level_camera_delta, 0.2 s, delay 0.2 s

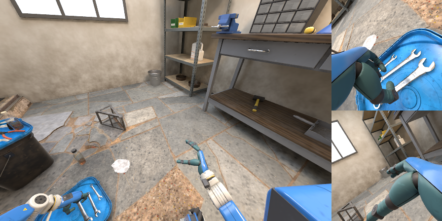R 95 509 353, -84 14 53, 48 -26 83, 96, tips 15 -12 123, 21 106 124, 4 106 125. L -499 814 207, -6 99 -8, -61 -10 -78, 17, tips 17 -25 106, 17 -69 108, 6 -44 74. Base. Head -10 35. Camera 883, 0 57 82, 100 0 0

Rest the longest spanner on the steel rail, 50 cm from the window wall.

R500500500 L497547493t500500500i500500500m500500500 B500500500 E500500
